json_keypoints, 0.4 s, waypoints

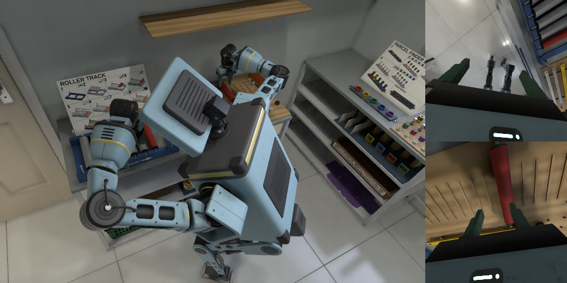R 281 -670 861, 0 0 -100, -71 -71 0, 56. L 413 129 1065, 0 0 -100, 0 -100 0, 110. Base. Camera -7 665 1880, 16 -64 -75, -95 -31 7
{"right": {"points": [281.8, -670.4, 980.7, 308.3, -642.8, 860.8, 254.5, -696.8, 860.7]}, "left": {"points": [412.8, 128.6, 1185.4, 412.8, 63.5, 1065.5, 412.6, 193.5, 1065.4]}, "base": [0.0, 0.0, 0.000]}

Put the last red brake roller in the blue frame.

{"right": {"points": [267.2, -698.0, 980.8, 293.6, -671.1, 860.7, 239.8, -725.1, 861.0]}, "left": {"points": [412.9, 128.8, 1185.7, 412.9, 63.7, 1065.7, 412.7, 193.7, 1065.6]}}
